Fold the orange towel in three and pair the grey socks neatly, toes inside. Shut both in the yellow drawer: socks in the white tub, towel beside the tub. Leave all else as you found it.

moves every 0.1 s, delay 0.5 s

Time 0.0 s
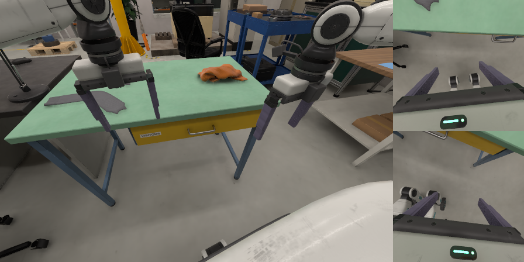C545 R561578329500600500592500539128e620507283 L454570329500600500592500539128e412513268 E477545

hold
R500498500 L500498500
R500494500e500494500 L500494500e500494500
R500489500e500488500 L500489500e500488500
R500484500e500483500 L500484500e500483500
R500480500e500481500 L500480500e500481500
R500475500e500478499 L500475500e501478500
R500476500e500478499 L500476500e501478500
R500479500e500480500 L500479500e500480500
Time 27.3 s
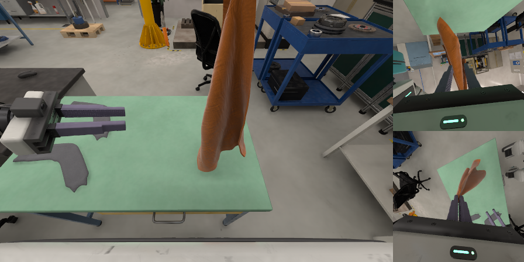C552 R513503324501593537452533418004e575474273 L457561310591527532467497594035e362534223 E500552

hold
hold
hold
hold
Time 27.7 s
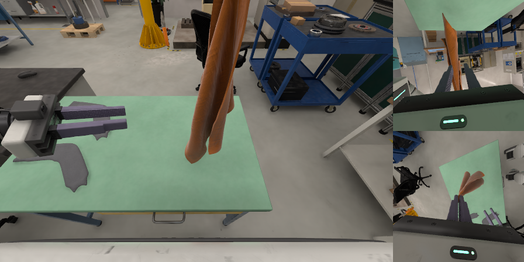C552 R512500324501593538456534417004e572472271 L457561310590525536463500593035e362534221 E500552

hold
hold
hold
hold
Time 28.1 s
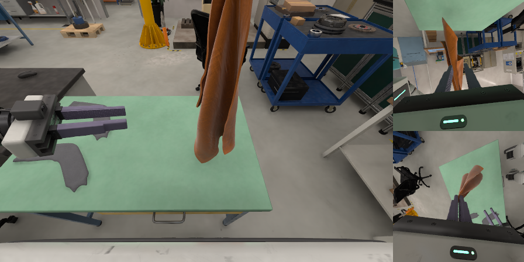C552 R511499324501593538456534417004e572472271 L457561311590525536463500593035e362534221 E500552

hold
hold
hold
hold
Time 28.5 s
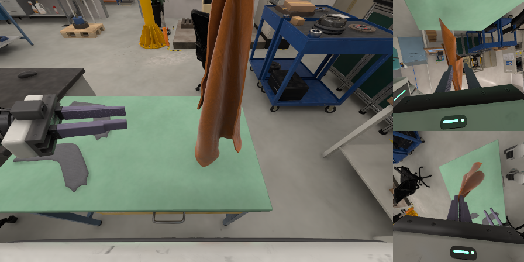C552 R511499324501593538456534417004e572472271 L457561311590525536463500593035e362534221 E500552

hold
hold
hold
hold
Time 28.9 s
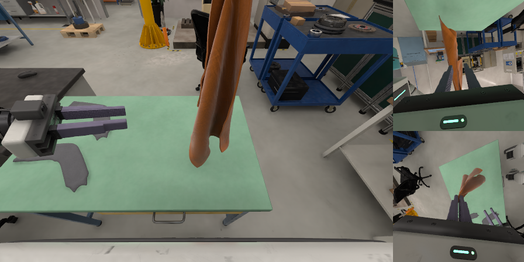C552 R511499324501593538456534417004e572472271 L457561311590525536463500593035e362534221 E500552

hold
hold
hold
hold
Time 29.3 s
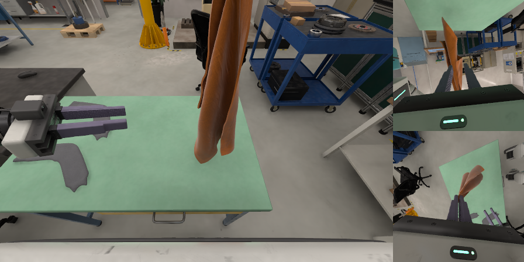C552 R511499324501593538456534417004e572472271 L457561311590525536463500593035e362534221 E500552

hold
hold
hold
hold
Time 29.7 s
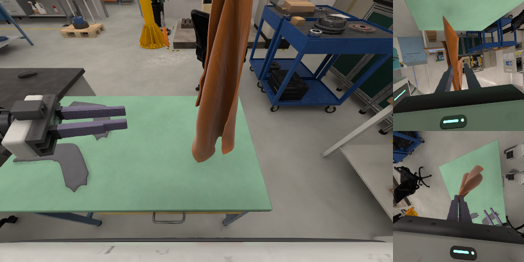C552 R511499324501593538456534417004e572472271 L457561311590525536463500593035e362534221 E500552

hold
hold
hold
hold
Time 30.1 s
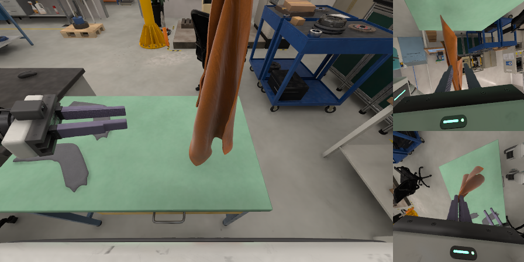C552 R511499324501593538456534417004e572472271 L457561311590525536463500593035e362534221 E500552

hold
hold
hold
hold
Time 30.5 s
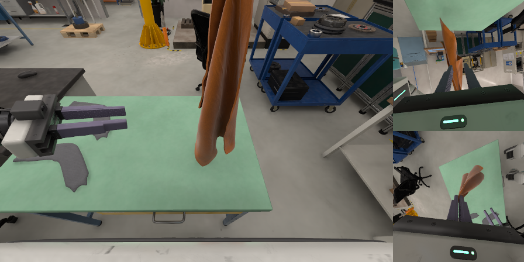C552 R511499324501593538456534417004e572472271 L457561311590525536463500593035e362534221 E500552

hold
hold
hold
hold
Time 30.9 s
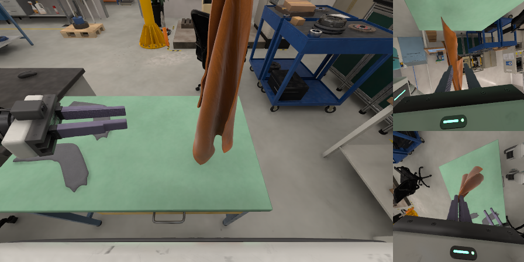C552 R511499324501593538456534417004e572472271 L457561311590525536463500593035e362534221 E500552

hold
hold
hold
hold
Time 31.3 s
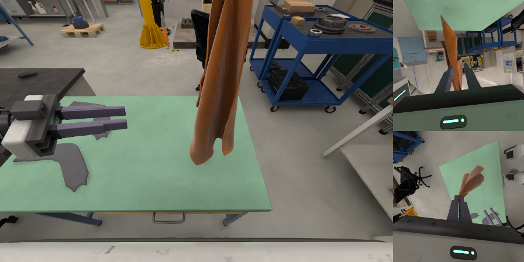C552 R511499324501593538456534417004e572472271 L457561311590525536463500593035e362534221 E500552

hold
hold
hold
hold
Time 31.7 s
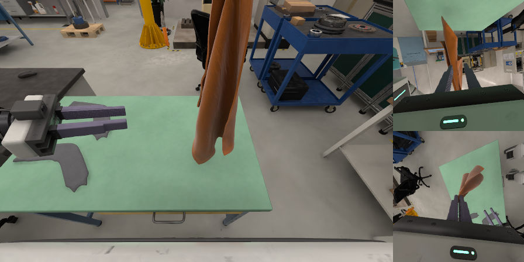C552 R511499324501593538456534417004e572472271 L457561311590525536463500593035e362534221 E500552

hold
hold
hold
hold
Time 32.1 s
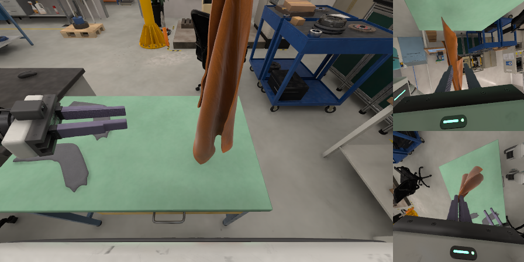C552 R511499324501593538456534417004e572472271 L457561311590525536463500593035e362534221 E500552

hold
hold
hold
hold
